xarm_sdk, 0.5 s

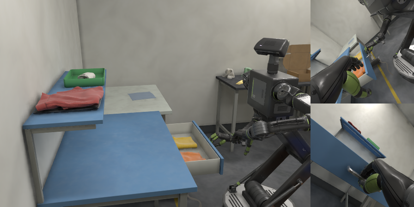R 369 -43 725, 78 -1 -62, 62 1 78, 0, tips 16 41 122, 20 53 123, 4 53 123, -12 56 122, -28 58 109. L 350 338 907, 9 -24 -97, -1 97 -24, 73, tips 15 -3 124, 21 -91 125, 4 -91 125, -13 -91 122, -27 -92 108. Base. Camera 979 1526 1574, -14 -94 -31, -99 15 -1
right.set_servo_cartesian([369.0, -43.3, 725.3, 128.5, 0.8, 90.0])
right.set_gripper_position(0)
right.move_thumb(15.6, 41.0, 122.0)
right.move_index(20.2, 52.7, 122.7)
right.move_middle(4.3, 52.9, 122.9)
right.move_ring(-12.4, 55.5, 122.1)
right.move_little(-27.6, 58.1, 109.4)
left.set_servo_cartesian([350.4, 338.0, 906.9, -165.9, 4.6, -178.0])
left.set_gripper_position(643)
left.move_thumb(14.7, -3.1, 124.1)
left.move_index(21.2, -90.6, 125.3)
left.move_middle(3.8, -90.8, 125.1)
left.move_ring(-12.7, -91.4, 121.9)
left.move_little(-27.5, -92.4, 108.1)
base.move(0.0, 0.0, 0.0)

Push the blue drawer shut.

right.set_servo_cartesian([385.0, -43.3, 726.6, 128.4, 0.7, 90.0])
right.move_thumb(18.3, 63.2, 111.8)
right.move_index(19.8, 44.6, 119.7)
right.move_middle(4.4, 49.8, 122.2)
right.move_ring(-12.4, 50.1, 120.3)
right.move_little(-27.7, 55.3, 108.4)
left.set_servo_cartesian([349.9, 338.1, 907.0, -165.9, 4.6, -178.0])
left.set_gripper_position(644)
left.move_thumb(14.7, -2.8, 124.0)
left.move_index(21.1, -90.2, 125.3)
left.move_middle(3.8, -91.2, 125.1)
left.move_ring(-12.6, -90.8, 121.8)
left.move_little(-27.4, -92.4, 108.1)
